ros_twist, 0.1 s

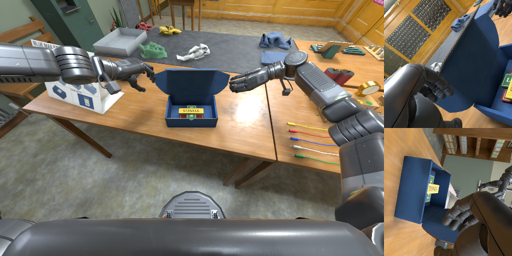R 601 -209 161, 60 55 -59, -67 74 1, 34, tips 15 22 125, 21 71 125, 4 71 125, -13 72 122, -27 74 109. L 518 177 231, 34 -15 -93, -69 63 -36, 38, tips 15 -22 125, 21 -73 126, 4 -77 125, -12 -79 122, -28 -75 109. Base. Head 0 53. Camera 87 -1 548, 57 0 -82, 0 -100 0

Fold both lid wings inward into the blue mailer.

right_twist: {linear: {x: 0.053, y: 0.003, z: 0.003}, angular: {x: 0.00, y: 0.00, z: 0.00}}
right_gripper: {position: 0.034}
right_thumb: {thumb_x: 0.000, thumb_y: 0.000, thumb_z: 0.000}
right_index: {index_x: 0.000, index_y: 0.000, index_z: 0.000}
right_middle: {middle_x: 0.000, middle_y: 0.000, middle_z: 0.000}
right_ring: {ring_x: 0.000, ring_y: 0.000, ring_z: 0.000}
right_little: {little_x: 0.000, little_y: 0.000, little_z: 0.000}
left_twist: {linear: {x: 0.020, y: 0.015, z: -0.025}, angular: {x: 0.13, y: -0.28, z: -0.42}}
left_gripper: {position: 0.036}
left_thumb: {thumb_x: 0.000, thumb_y: 0.000, thumb_z: 0.000}
left_index: {index_x: 0.000, index_y: 0.000, index_z: 0.000}
left_middle: {middle_x: 0.000, middle_y: -0.016, middle_z: 0.000}
left_ring: {ring_x: 0.000, ring_y: -0.017, ring_z: 0.000}
left_little: {little_x: 0.000, little_y: 0.000, little_z: 0.000}
cmd_vel: {linear: {x: 0.000, y: 0.000}, angular: {z: 0.00}}
head: {pan: 0.00, tilt: 0.00}
